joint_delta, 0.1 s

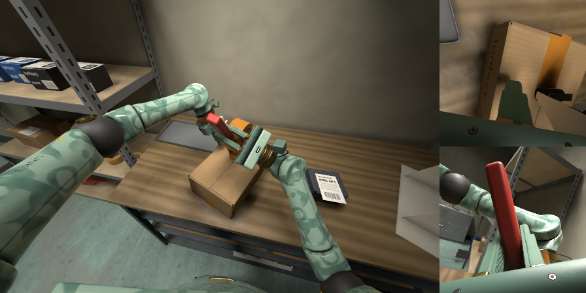R joints 16 7 -19 114 110 -49 -86, 442 15 325, 32 88 34, 70 -46 55, 22. L joints 84 12 -84 56 125 -89 34, 572 25 158, -5 -39 -92, -52 -77 36, 0. Torso joints 401. Base. Head 3 45. Camera 126 5 580, 71 4 -71, 5 -100 0

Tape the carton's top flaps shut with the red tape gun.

R494495498501499505501479 L501508499515496504506500 B497502500
